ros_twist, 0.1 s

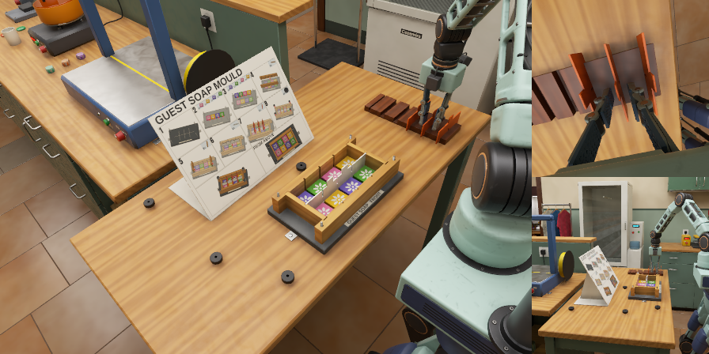R 350 -418 42, 0 0 -100, -100 0 0, 28. Base. Camera -33 522 774, 56 -44 -70, -69 -72 -10

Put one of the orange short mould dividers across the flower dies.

twist: {linear: {x: -0.002, y: 0.003, z: -0.006}, angular: {x: 0.00, y: 0.00, z: 0.00}}
gripper: {position: 0.000}
cmd_vel: {linear: {x: 0.000, y: 0.000}, angular: {z: 0.00}}
